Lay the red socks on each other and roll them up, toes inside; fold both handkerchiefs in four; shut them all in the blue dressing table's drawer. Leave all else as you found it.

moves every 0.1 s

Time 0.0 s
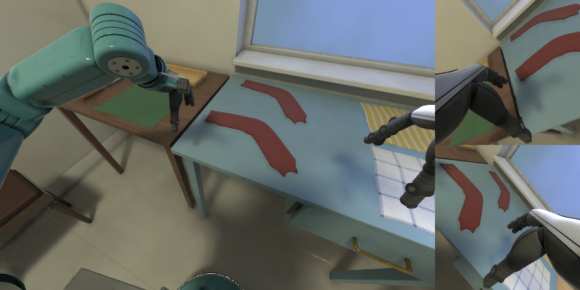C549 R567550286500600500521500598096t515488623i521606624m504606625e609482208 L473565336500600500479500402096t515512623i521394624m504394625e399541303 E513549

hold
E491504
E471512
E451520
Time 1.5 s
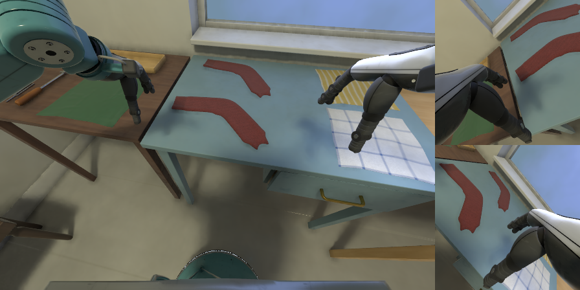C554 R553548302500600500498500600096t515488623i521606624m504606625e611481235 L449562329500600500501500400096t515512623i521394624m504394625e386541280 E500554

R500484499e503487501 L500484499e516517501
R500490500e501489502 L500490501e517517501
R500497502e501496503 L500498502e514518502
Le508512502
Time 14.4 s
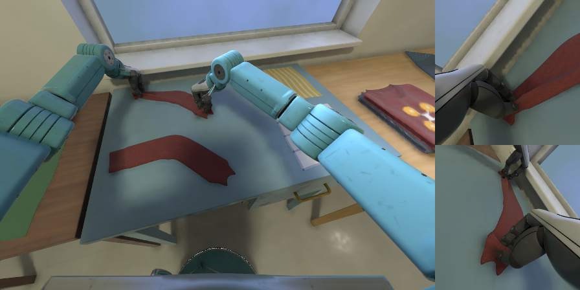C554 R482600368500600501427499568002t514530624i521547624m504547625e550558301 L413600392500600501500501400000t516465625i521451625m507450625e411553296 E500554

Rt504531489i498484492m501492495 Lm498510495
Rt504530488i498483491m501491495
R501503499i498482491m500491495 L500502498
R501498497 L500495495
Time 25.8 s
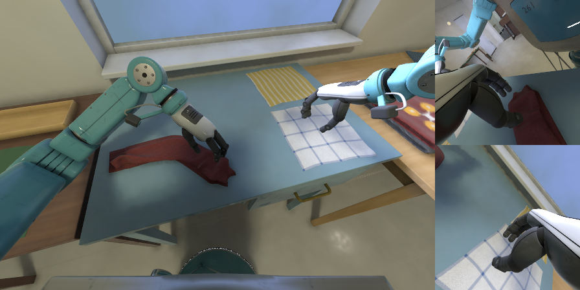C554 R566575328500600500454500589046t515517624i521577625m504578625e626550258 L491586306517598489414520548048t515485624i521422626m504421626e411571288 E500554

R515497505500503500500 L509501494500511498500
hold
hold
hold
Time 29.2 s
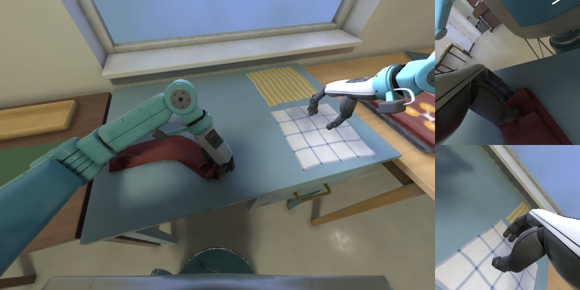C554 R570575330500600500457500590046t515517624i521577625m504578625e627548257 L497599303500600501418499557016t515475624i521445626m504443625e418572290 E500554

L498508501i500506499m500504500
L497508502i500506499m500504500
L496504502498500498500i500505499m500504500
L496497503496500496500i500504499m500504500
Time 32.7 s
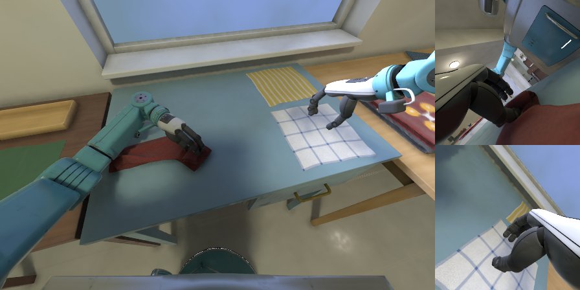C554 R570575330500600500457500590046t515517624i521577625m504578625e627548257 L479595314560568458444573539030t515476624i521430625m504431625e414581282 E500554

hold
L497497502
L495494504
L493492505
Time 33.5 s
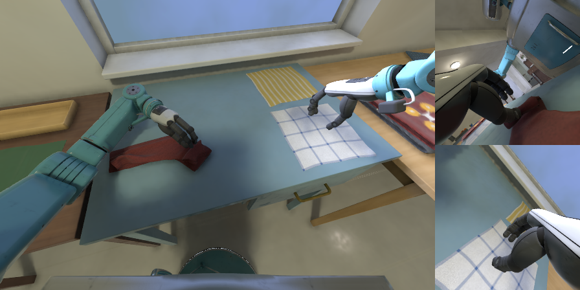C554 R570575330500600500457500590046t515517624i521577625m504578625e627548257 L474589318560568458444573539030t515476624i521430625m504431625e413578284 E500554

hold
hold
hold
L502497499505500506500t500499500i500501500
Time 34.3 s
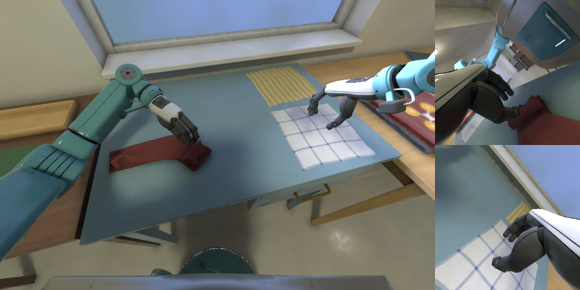C554 R570575330500600500457500590046t515517624i521577625m504578625e627548257 L475586317542586471429551549024t515472624i521433625m504433625e409573285 E500554

L506493497511500515500t500499500i500501500m500501500
L507494496511500515500t500494498i500504499m500503499
L508496495511500516500t499506502i500497502m500499501
L509498494511500516500i500498501
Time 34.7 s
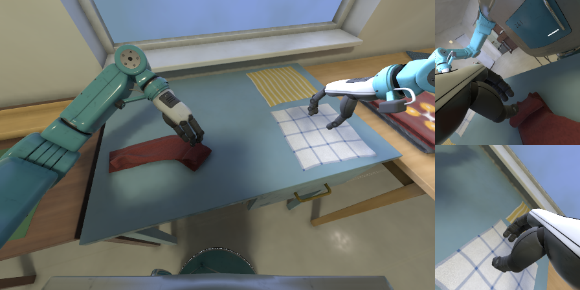C554 R570575330500600500457500590046t515517624i521577625m504578625e627548257 L477584316521597485420525555019t515469624i521435625m504435625e408567288 E500554

L510501493511500515500
L511504492511500515500
L512505492511499515500
L512506491511499515500
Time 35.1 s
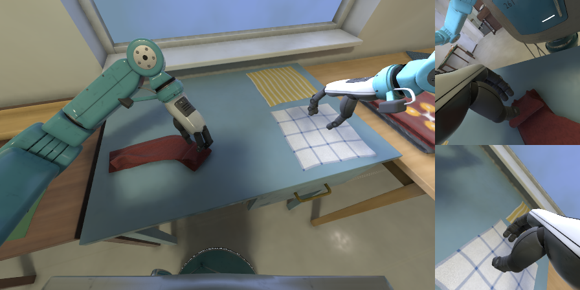C554 R570575330500600500457500590046t515517624i521577625m504578625e627548257 L481586313498600501417498556024t515472625i521434625m504434625e410563291 E500554

L512507491511500515500
L512507491511500516500
L512509491511500515500
L510515493510500514500
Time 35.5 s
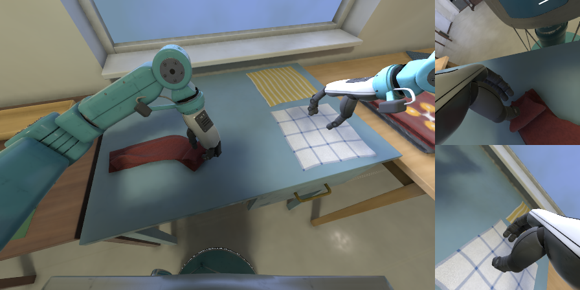C554 R570575330500600500457500590046t515517624i521577625m504578625e627548257 L485590310476596516421471554024t515472625i521434625m504434625e416560295 E500554

L508521494508500512500
L505523497505500508500
L501521499503500504500
L499513500
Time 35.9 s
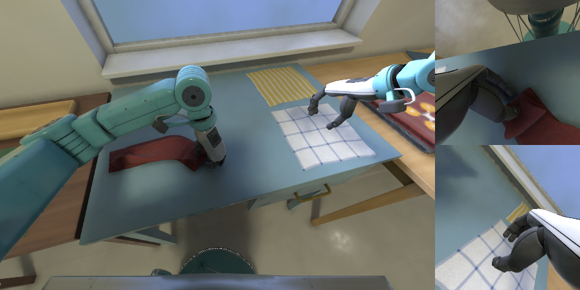C554 R570575330500600500457500590046t515517624i521577625m504578625e627548257 L486598310466591523424459551023t515472625i521434625m504434625e421561296 E500554

hold
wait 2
L499502501t501496499i500500501m500502500
L498502501t500493499i500503500m500505500
L498502502t500494500i500504500
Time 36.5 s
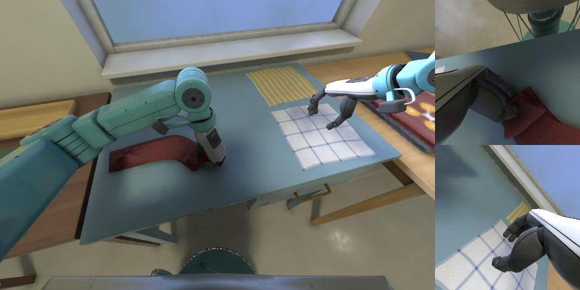C554 R570575330500600500457500590046t515517624i521577625m504578625e627548257 L486598310466591523424459551017t515469624i521438625m504437625e420562296 E500554

L497502502t500496500i500504500m500505500
L498502502t500496500i500503500m500505500
L498502501499500499500t500495500i500504500m500505500
L498502501i500504500m500505500
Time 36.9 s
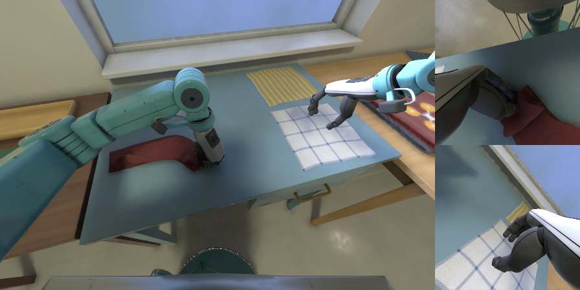C554 R570575330500600500457500590046t515517624i521577625m504578625e627548257 L486599310467592522424460551009t515466625i521442625m504442626e420562295 E500554

L498502502t500494500m500506500
L498502502t500493499i500504500m500506499
L498502502t500498499i500505500m500507499
L497502502i500505500m500507499
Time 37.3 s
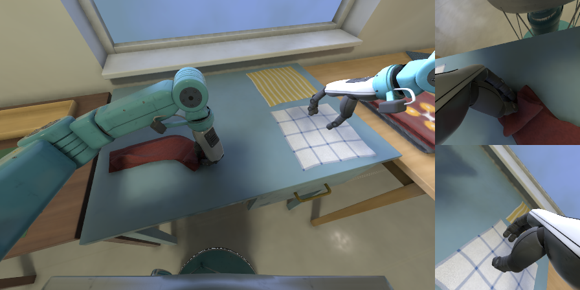C554 R570575330500600500457500590046t515517624i521577625m504578625e627548257 L485599311467592522424460552004t515466625i521445626m504447626e419562295 E500554

L497502502499500498500i500506499m500506499
L496497503495500493500i500507499m500506499
L494491504492500488500
L493487505490500486500t500492498i499503499m501503499
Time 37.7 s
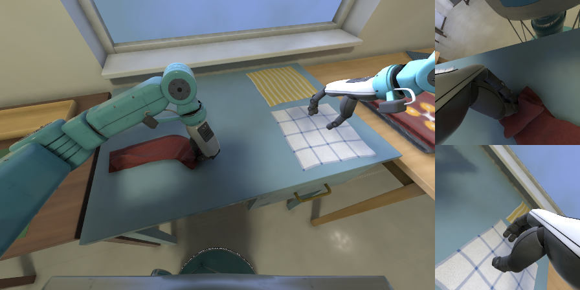C554 R570575330500600500457500590046t515517624i521577625m504578625e627548257 L484597311478596516420473554000t515466625i521451625m503452626e416563294 E500554

L494486504489500485500t502480494i498510496m501506497
L494487504489500485500t503470488i498516492m501510494
L493487505490500485500t503470486i498518491m501511493
L491488506490500485500t503471486m502512493
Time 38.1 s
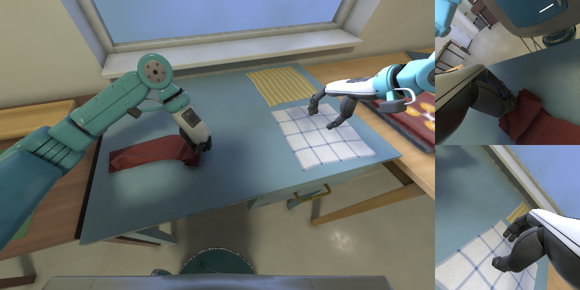C554 R570575330500600500457500590046t515517624i521577625m504578625e627548257 L482591313499600501417499556000t515459623i521452625m503452626e411565291 E500554

L490489507490500486500
L489490508490500486500
L488491508490500486500i497519490e493503495
L488493508489500485500e494503495
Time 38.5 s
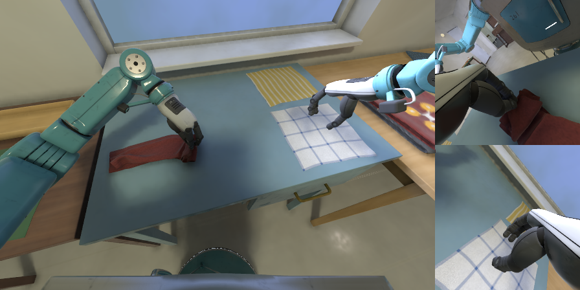C554 R570575330500600500457500590046t515517624i521577625m504578625e627548257 L478587315520597486420524555000t516459623i521452625m504452626e407567288 E500554

L487495509490499485500
L486498510491498486500
L484502511491496486500
L484506511491495486500
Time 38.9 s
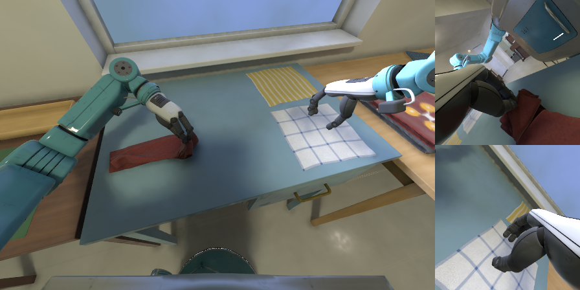C554 R570575330500600500457500590046t515517624i521577625m504578625e627548257 L472586319541588475426548547000t516459623i521452625m504452626e405570285 E500554

L483508510491493487500
L484509510493491488500
L485511509495488489500
L486512508496486490500
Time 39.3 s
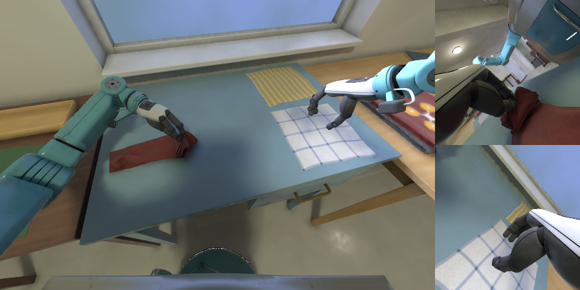C554 R570575330500600500457500590046t515517624i521577625m504578625e627548257 L467590323559577475430564531000t516459623i521452625m504452626e403575281 E500554

L487511506496485492500
L488511506497484493500
L490510505498485493500
L493507503499490495500
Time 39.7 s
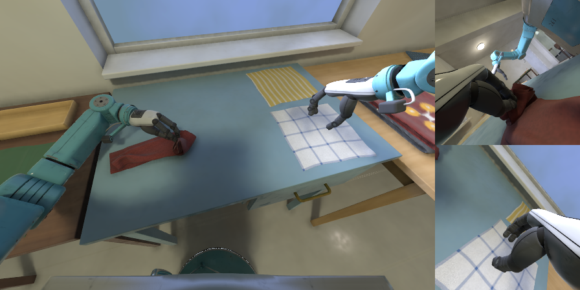C554 R570575330500600500457500590046t515517624i521577625m504578625e627548257 L462594326571569486433573513000t516459623i521452625m504452626e398581272 E500554

hold
hold
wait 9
Lt502479491i498512494m501507495
Lt501495498i500498499m500495499
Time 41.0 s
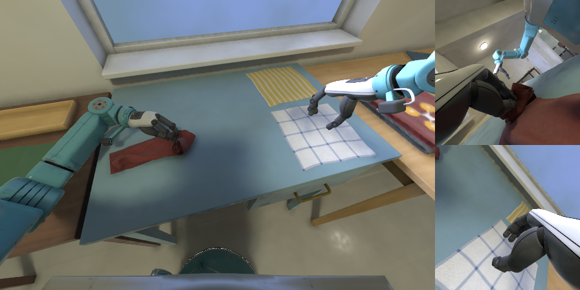C554 R570575330500600500457500590046t515517624i521577625m504578625e627548257 L462594326572568487433573513000t516459623i522452625m504452626e397582270 E500554

Lt500508500i500489501m500488500
Lt499511501i499487501m500487500
Lt499512502i500489501m500489500
Lt499506501i500494500m500495500
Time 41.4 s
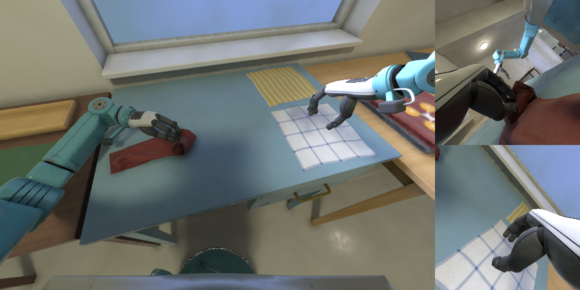C554 R570575330500600500457500590046t515517624i521577625m504578625e627548257 L462594326572568487433573513013t515467624i521439626m504439626e397582270 E500554

hold
Lt500501500
Lm500501500
L500499500
hold
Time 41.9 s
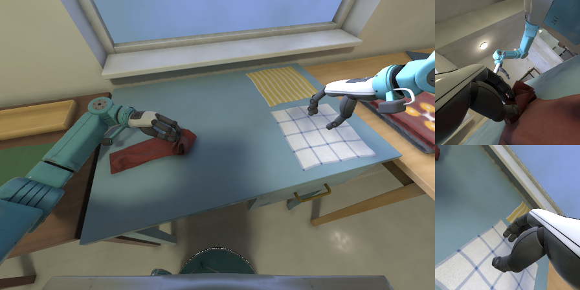C554 R570575330500600500457500590046t515517624i521577625m504578625e627548257 L462594326572568487433573512016t515469624i522438625m504438626e397582270 E500554

L499499501
L497497501
L494494501t500499500
L491492502
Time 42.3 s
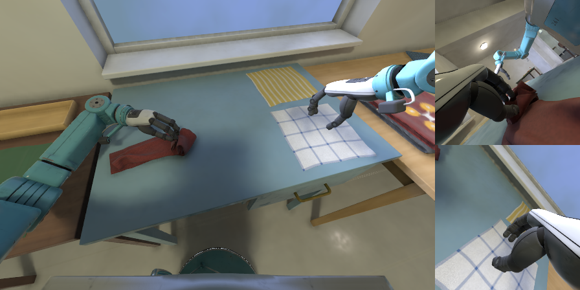C554 R570575330500600500457500590046t515517624i521577625m504578625e627548257 L460592326572568487433573513016t515469624i522437625m504438626e397581270 E500554

L490491502
L489489502
L488488502
L492492502t500501500
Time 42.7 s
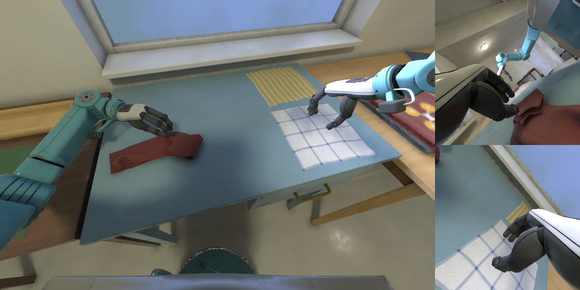C554 R570575330500600500457500590046t515517624i521577625m504578625e627548257 L456588327572568487433573512015t515468624i522437625m504438626e395579271 E500554

hold
L500500500
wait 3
L507497498501499507500t500503500i500497500m500497500e492494499
L514495496501497514500t500504500i500496500m500496500
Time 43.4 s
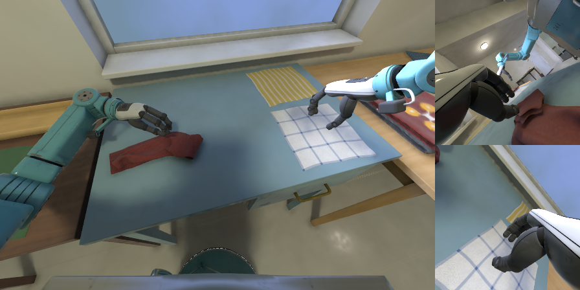C554 R570575330500600500457500590046t515517624i521577625m504578625e627548257 L456587327570571488430571512017t515470624i522437625m504437626e394577271 E500554

L517493495502496517500t500503500
L517493495502496517500
L517493495503496517500
L517494495503496517500
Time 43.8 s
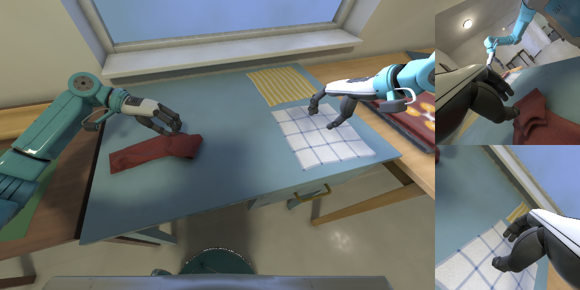C554 R570575330500600500457500590046t515517624i521577625m504578625e627548257 L463585325550586493414551510024t515472624i522434625m504434626e390572272 E500554

L516495495503497517500
L516496496503499517500
L516498496503500517500
L516500496503501517500
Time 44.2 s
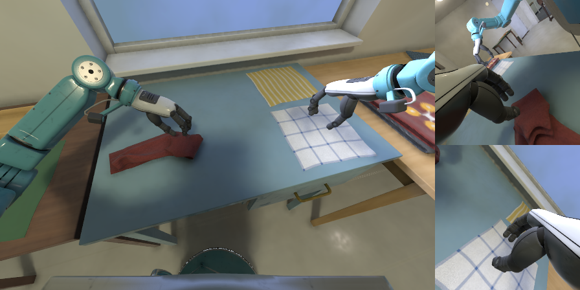C554 R570575330500600500457500590046t515517624i521577625m504578625e627548257 L469584323527596498404527509024t515473624i522434625m504434626e391567277 E500554

L515502496503503517500
L514503497503505517500
L513504497503506517500
L513505497504506517500
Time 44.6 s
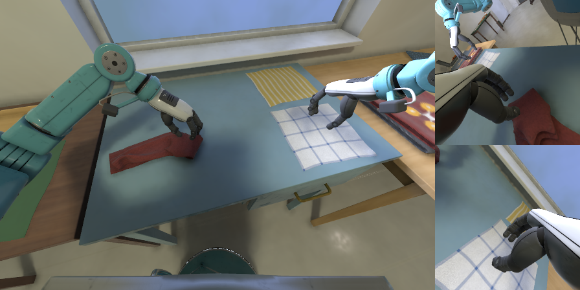C554 R570575330501600500457500590046t515517624i521577625m504578625e627548257 L474585322502600501401502516024t515473624i522434625m504434626e398562286 E500554

L513506497504505517500
L513506497503505516500e522486517
L512507497503506516500
L511509497504506516500
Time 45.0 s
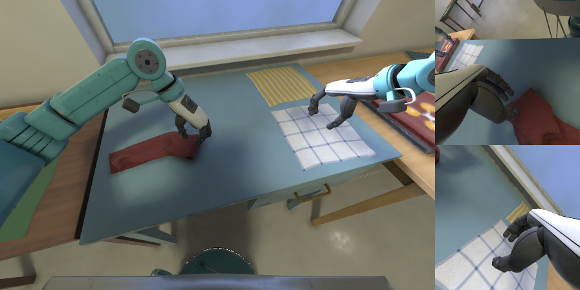C554 R570575330501600500457500590046t515517624i521577625m504578625e627548257 L478588321479598506405478523024t515473624i522434625m504434626e408556293 E500554

L510515497503505515500
L508520497503504512500
L504522499502502508500
L500520500501501504500
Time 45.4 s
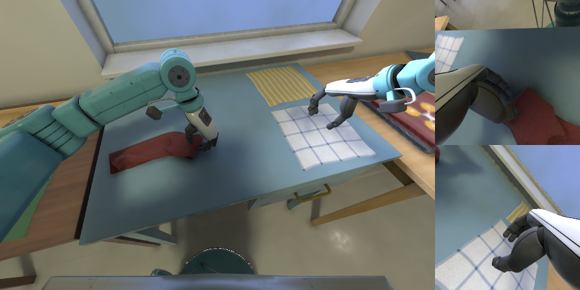C554 R570575330500600500457500590046t515517624i521577625m504578625e627548257 L481595320462592512412460527024t515473624i522434625m504434626e416556296 E500554

L500512500
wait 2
L499502500
Li499498501m500499500
Lt500494500i500503500m500505500
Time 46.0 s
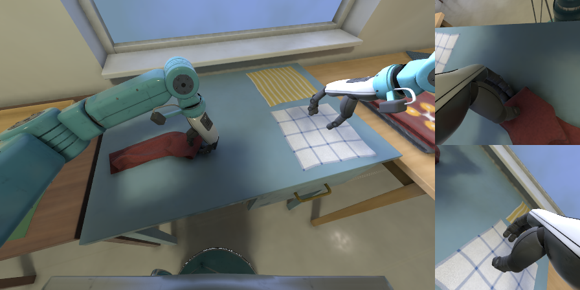C554 R570575330500600500457500590046t515517624i521577625m504578625e627548257 L481598320461591512413460527022t515472624i521435625m504435625e416557296 E500554

L498502501
L497502501i500504500m500505500
Lt500495500i500503501m500505500
L498501500t500496500i500503501m500505500
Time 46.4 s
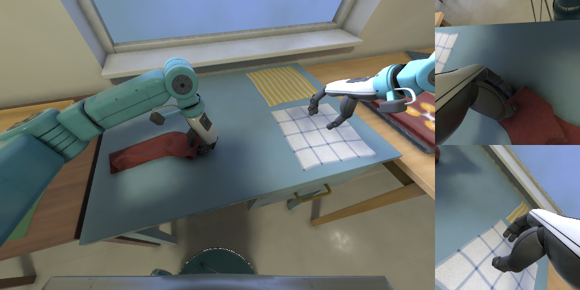C554 R570575330500600500457500590046t515517624i521577625m504578625e627548257 L480599321461591512413460527012t515467624i521440625m504440625e415557296 E500554

L498501500t500496500i500504500m500505500
L497502501t500495500i500506500m500505500
L498502501500500499500t500494500m500506500
L498501501t500493500i500505500m500506500
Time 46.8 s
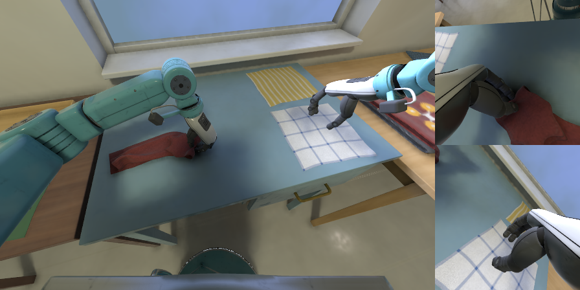C554 R570575330500600500457500590046t515517624i521577625m504578625e627548257 L479599321462592512412460527005t515465625i521445626m504445626e415558295 E500554

L498502500t500497499i500507499m500507499
L497502500m500508499
L497502501t500493498i500504499m501504498
L496499501498499496500t501480494i499509496m501506496
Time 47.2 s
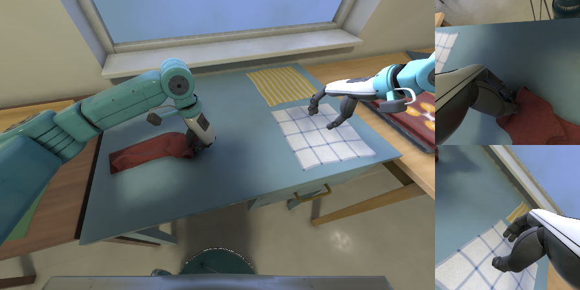C554 R570575330500600500457500590046t515517624i521577625m504578625e627548257 L478599321462592512412460527003t515467626i522449626m503450627e414558295 E500554

L495493502496499489500t503468488i498516492m501509494
L494488502495499484500t504461483i497522489m501513493
L493486502495499482500
L493487502495498482500t505464483
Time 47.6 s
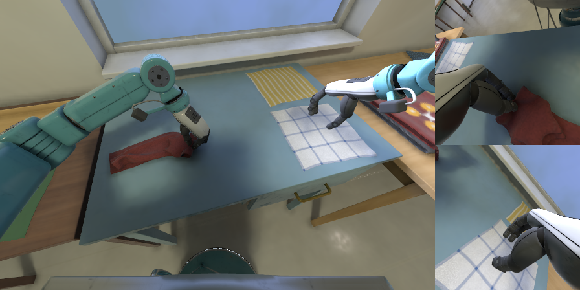C554 R570575330500600500457500590046t515517624i521577625m504578625e627548257 L477595321481598506406480528000t515462625i521446626m503448627e407560291 E500554

L492487502495497482500t504464483
L491488503495496483500
L490489503496495483500
L489491503497493483500
